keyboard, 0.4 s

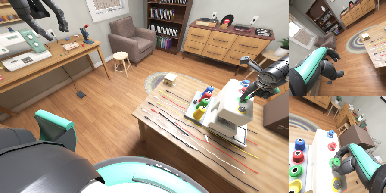R 499 379 306, -2 100 1, 93 1 36, 21, tips 16 27 124, 24 62 125, 6 64 125, -10 42 56, -22 42 51. L -272 95 338, 5 99 13, -34 14 -93, 40, tips 15 -19 125, 24 -74 126, 6 -74 125, -10 -40 66, -21 -40 59. Base. Head 20 48. Camera 643, -1 77 64, 100 2 0

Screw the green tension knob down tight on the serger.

R> s1 k1 e37 x15 thumb -1 0 0 ring -1 1 -1
